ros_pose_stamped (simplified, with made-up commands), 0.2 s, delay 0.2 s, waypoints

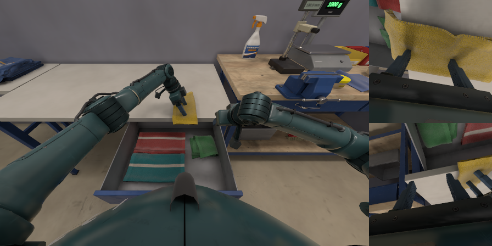R 458 -160 902, 58 2 -81, -3 100 0, 64. L 626 1 841, -1 -40 -92, 100 -3 0, 78. Base. Head 0 46. Camera 110 0 1256, 70 0 -72, 0 -100 0
right_pose: {position: {x: 0.4583, y: -0.1596, z: 0.9016}, orientation: {x: -0.015, y: 0.951, z: 0.004, w: 0.307}}
right_gripper: {position: 0.0639}
left_pose: {position: {x: 0.6256, y: 0.0008, z: 0.8407}, orientation: {x: 0.702, y: 0.683, z: -0.145, w: 0.141}}
left_gripper: {position: 0.0784}
base: {forward: 0.0000, left: 0.0000, turn_left: 0.000}
head: {pan: 0.001, tilt: 0.798}

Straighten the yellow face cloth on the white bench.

right_pose: {position: {x: 0.4575, y: -0.1568, z: 0.9003}, orientation: {x: -0.048, y: 0.945, z: -0.011, w: 0.322}}
right_gripper: {position: 0.0669}
left_pose: {position: {x: 0.6244, y: 0.0017, z: 0.8508}, orientation: {x: 0.698, y: 0.687, z: -0.143, w: 0.140}}
left_gripper: {position: 0.0785}
base: {forward: -0.0001, left: 0.0005, turn_left: 0.000}
head: {pan: -0.001, tilt: 0.798}
